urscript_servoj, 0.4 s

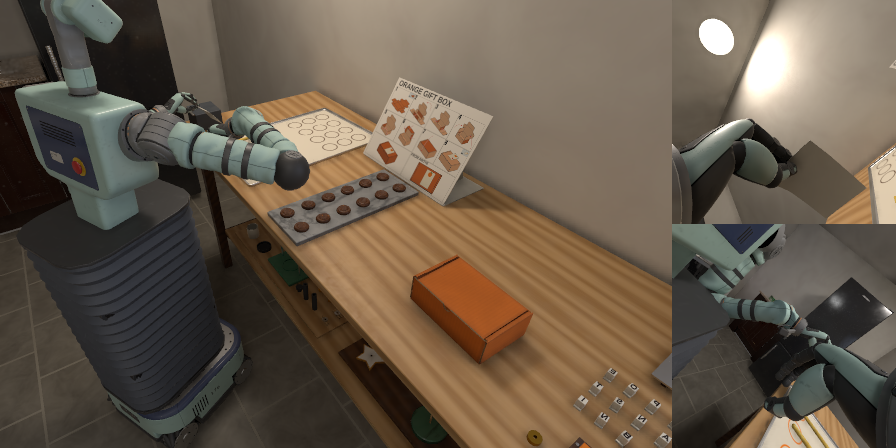R joints 37 74 -36 138 115 -46 -18, 317 -101 143, 3 37 -93, 8 92 37, 25, tips 13 21 104, 17 58 105, 4 58 105. L joints -1 -7 -17 138 -3 -37 10, 459 122 191, 88 -12 -45, -45 6 -89, 0, tips 12 -35 103, 16 -42 105, 4 -44 104. Torso joints 260. Base. Camera -510 -1049 757, 68 41 -61, 52 -85 0
servoj([0.6399, 1.2951, -0.6235, 2.4089, 2.0048, -0.8072, -0.3083]) # right
rq_move(177) # right
set_thumb([0.013, 0.021, 0.104]) # right
set_index([0.017, 0.058, 0.105]) # right
set_middle([0.004, 0.058, 0.105]) # right
servoj([-0.0251, -0.1174, -0.2993, 2.4006, -0.0595, -0.6376, 0.1812]) # left
rq_move(255) # left
set_thumb([0.012, -0.035, 0.103]) # left
set_index([0.016, -0.042, 0.105]) # left
set_middle([0.004, -0.044, 0.104]) # left
set_torso([0.260])
set_base([0.000, 0.000, 0.0000])

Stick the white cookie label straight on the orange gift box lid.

servoj([0.6354, 1.2980, -0.6201, 2.4103, 2.0081, -0.8053, -0.3131]) # right
set_thumb([0.012, 0.021, 0.105]) # right
set_index([0.017, 0.059, 0.106]) # right
set_middle([0.004, 0.057, 0.105]) # right
servoj([-0.0262, -0.1199, -0.3022, 2.4016, -0.0625, -0.6381, 0.1799]) # left
set_thumb([0.016, -0.050, 0.097]) # left
set_index([0.016, -0.028, 0.099]) # left
set_middle([0.004, -0.038, 0.102]) # left
set_base([-0.010, -0.056, -0.0327])
